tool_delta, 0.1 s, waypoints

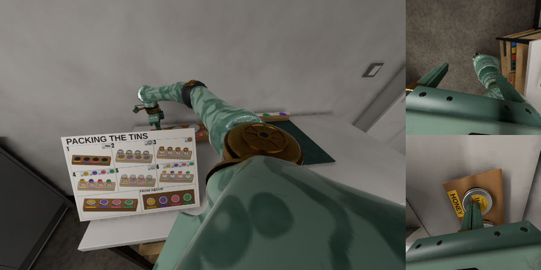R -244 457 604, 4 100 1, -22 0 98, 0. L -393 209 -271, 0 100 0, 34 0 94, 110. Base. Head -70 39. Camera 538, 0 63 78, 100 0 0

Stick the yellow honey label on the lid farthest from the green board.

R500501501499500500499 L500500500 B500500500 E501500
